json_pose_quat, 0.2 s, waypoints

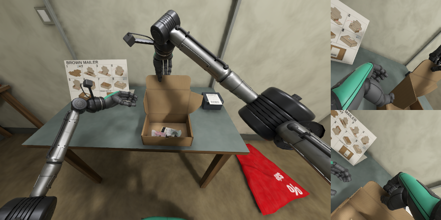R 614 52 1082, 5 0 -100, 98 17 5, 1, tips 15 37 124, 21 53 126, 4 51 125, -13 49 122, -28 50 109. L 588 184 967, 10 -93 -36, -99 -13 5, 47, tips 15 -16 124, 21 -78 126, 4 -78 125, -12 -77 122, -27 -78 109. Base. Camera 145 4 1299, 75 4 -66, 4 -100 -1
{"right": {"position": [0.614, 0.052, 1.082], "rotation": [0.021, 0.644, 0.764, 0.017], "gripper": 0.001, "thumb": [0.015, 0.037, 0.124], "index": [0.021, 0.053, 0.126], "middle": [0.004, 0.051, 0.125], "ring": [-0.013, 0.049, 0.122], "little": [-0.028, 0.050, 0.109]}, "left": {"position": [0.588, 0.184, 0.967], "rotation": [0.390, 0.627, -0.534, 0.412], "gripper": 0.047, "thumb": [0.015, -0.016, 0.124], "index": [0.021, -0.078, 0.126], "middle": [0.004, -0.078, 0.125], "ring": [-0.012, -0.077, 0.122], "little": [-0.027, -0.078, 0.109]}, "base": [0.000, 0.000, 0.000]}

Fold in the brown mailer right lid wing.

{"right": {"position": [0.614, 0.052, 1.083], "rotation": [0.020, 0.645, 0.764, 0.016], "gripper": 0.004, "thumb": [0.015, 0.035, 0.124], "index": [0.021, 0.056, 0.126], "middle": [0.004, 0.054, 0.125], "ring": [-0.013, 0.051, 0.122], "little": [-0.028, 0.053, 0.109]}, "left": {"position": [0.595, 0.192, 0.997], "rotation": [0.361, 0.634, -0.561, 0.391], "gripper": 0.040, "thumb": [0.015, -0.019, 0.124], "index": [0.021, -0.074, 0.125], "middle": [0.004, -0.073, 0.125], "ring": [-0.012, -0.074, 0.122], "little": [-0.027, -0.075, 0.109]}}
